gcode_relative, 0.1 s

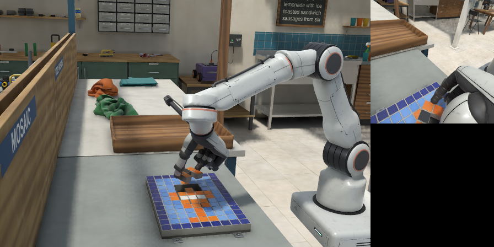R 589 10 87, 31 -30 -91, -79 -61 -7, 47, tips 21 20 177, 21 112 178, 9 64 89, -14 61 79, -31 60 72. Base. Camera 818 1122 549, -18 -95 -27, -98 18 4

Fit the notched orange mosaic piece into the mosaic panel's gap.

G91 G1 X-0.1 Y0.0 Z-2.1 A-0.2 B-0.2 C-4.1 S31.3
